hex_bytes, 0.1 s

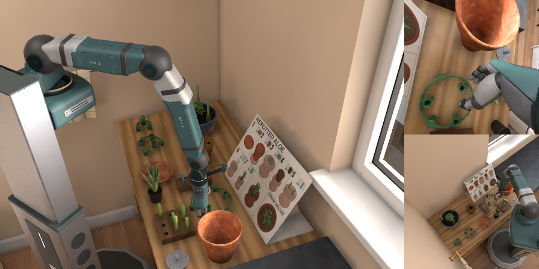R -22 1079 1035, 14 80 58, -19 60 -78, 57, tips 15 11 125, 21 83 125, 4 83 125. Base. Camera 1164, -2 60 80, 100 3 0

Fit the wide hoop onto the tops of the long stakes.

80E81E82F800800800688800800800800800800800800800800800800
